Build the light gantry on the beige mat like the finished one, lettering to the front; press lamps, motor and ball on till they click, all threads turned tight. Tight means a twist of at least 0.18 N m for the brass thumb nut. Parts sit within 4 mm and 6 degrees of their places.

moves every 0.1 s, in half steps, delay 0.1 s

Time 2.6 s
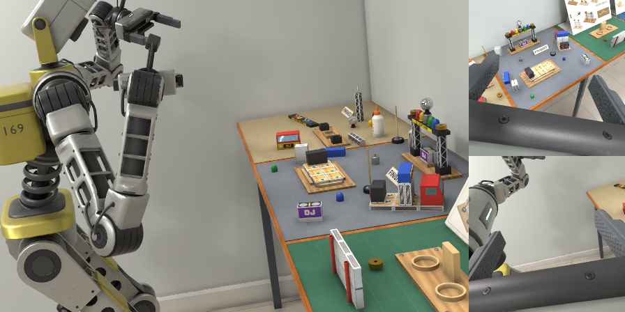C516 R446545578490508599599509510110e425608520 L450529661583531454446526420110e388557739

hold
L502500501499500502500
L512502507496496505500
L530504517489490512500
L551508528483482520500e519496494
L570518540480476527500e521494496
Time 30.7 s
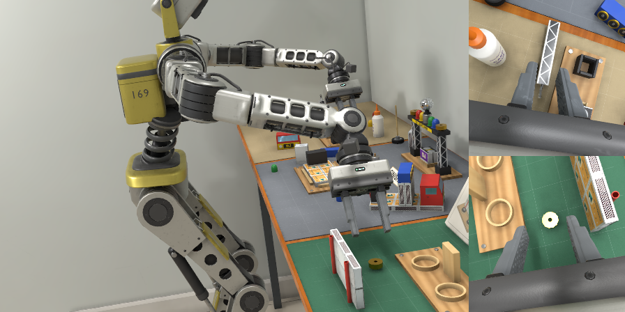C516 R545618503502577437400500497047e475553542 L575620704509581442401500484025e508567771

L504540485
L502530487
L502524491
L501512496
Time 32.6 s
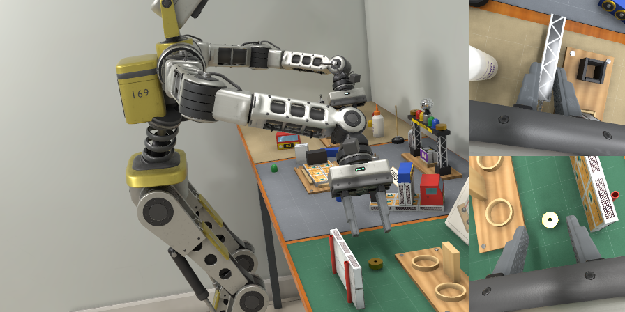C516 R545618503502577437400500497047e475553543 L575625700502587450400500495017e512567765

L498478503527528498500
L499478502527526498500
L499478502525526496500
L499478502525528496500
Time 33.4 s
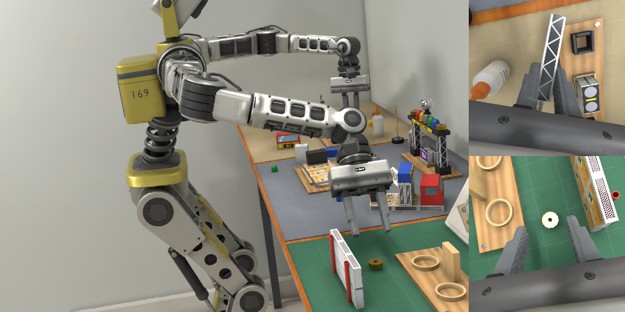C516 R545618503502577437400500497047e475553543 L575615701496599488407500536017e520554752

L502478494523528490500
L502478494522526487500
L502478491521526486500
L502478491521526486500
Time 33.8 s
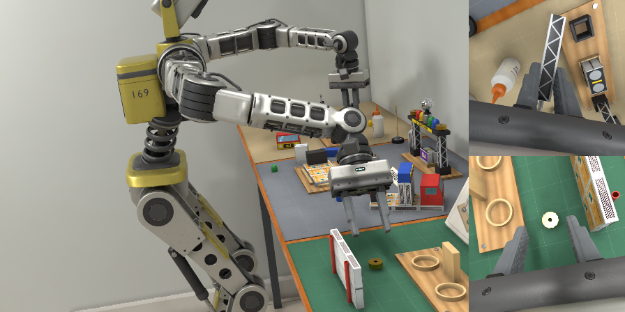C516 R545618503502577437400500497047e475553543 L575610700504600506416501554017e522548747

L501480488521526486500
L501482486520528483500
L498482486519528482500
L496482485517526480500
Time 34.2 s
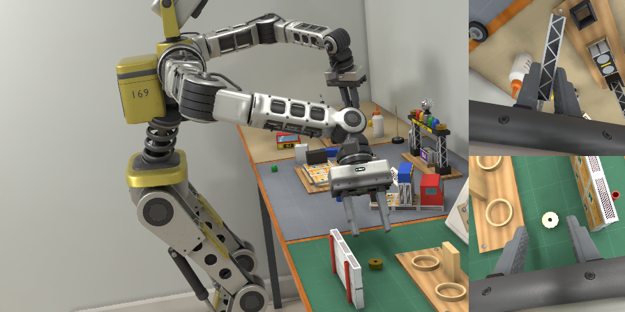C516 R545618503502577437400500497047e475553543 L575606697517597517427500568017e522543744

L492484487517526480500
L490486487517526480500
L486492492514526481500
L484494495511528478500
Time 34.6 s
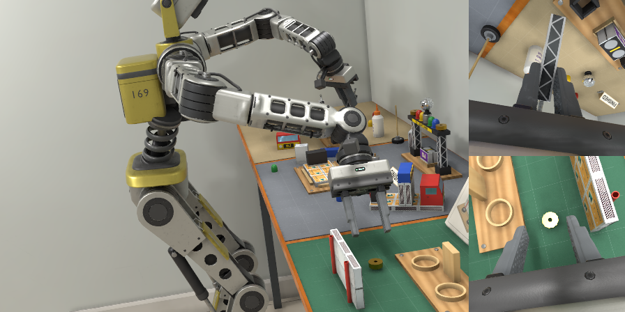C516 R545618503502577437400500497047e475553543 L574603694537589525444500583017e522539743

L482498501511528478500
L482498501512526477497
L484500505511526476500
L484502508508526476500e489486524
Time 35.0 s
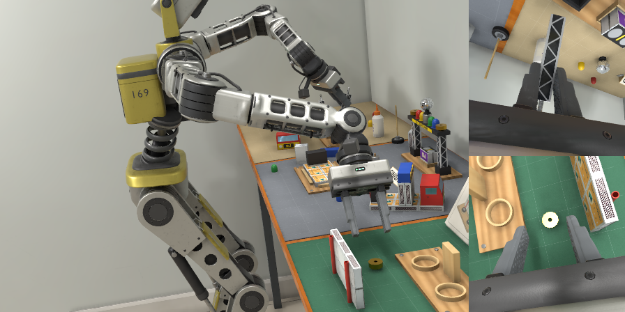C516 R545618503502577437400500497047e475553543 L570602694557579523463500593017e520536747

L486502509507526478500
L485504506506526475500
L490508507505526474500
L494508505502526477500
